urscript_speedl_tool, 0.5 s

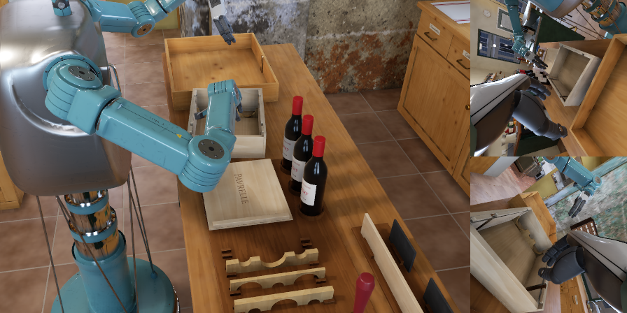R 6 781 1221, 30 92 27, -8 -25 96, 13, tips 15 33 124, 21 61 125, 4 62 125. L -16 679 1556, 47 88 0, 0 0 100, 74, tips 15 -3 125, 21 -91 125, 4 -92 125. Base. Camera 924, 0 61 79, 100 0 0

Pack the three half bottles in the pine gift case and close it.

speedl(in_tool([-0.031, -0.225, -0.044, 0.10, -0.05, -0.08]), a=5) # right
rq_move(220) # right
set_thumb([0.000, 0.000, 0.000]) # right
set_index([0.000, 0.000, 0.000]) # right
set_middle([0.000, 0.000, 0.000]) # right
speedl(in_tool([0.000, 0.000, 0.000, 0.00, 0.00, 0.00]), a=5) # left
rq_move(59) # left
set_thumb([0.000, 0.000, 0.000]) # left
set_index([0.000, 0.000, 0.000]) # left
set_middle([0.000, 0.000, 0.000]) # left
set_base([0.000, 0.000, 0.000])
